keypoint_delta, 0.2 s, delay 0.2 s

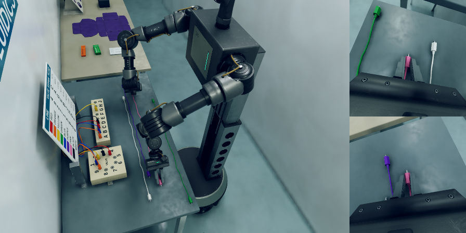R -209 1136 1290, -17 77 62, 96 0 27, 14. L 11 1136 614, 20 77 -60, -95 1 -31, 14. Base. Camera 1155, 5 73 68, 100 -8 0

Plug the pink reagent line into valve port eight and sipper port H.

R457398489539534457513534445 L465398477506533555478533550 B500500500
